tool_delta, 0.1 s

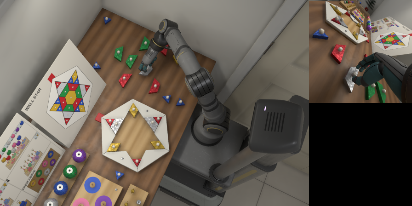R 122 1419 714, 0 100 0, -72 0 -70, 22, tips 12 22 104, 20 57 105, 6 57 105. Base. Camera 1461, 10 93 36, 99 -11 0

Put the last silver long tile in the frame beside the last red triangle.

R499500511500500500492t500504500i500497500m500497500
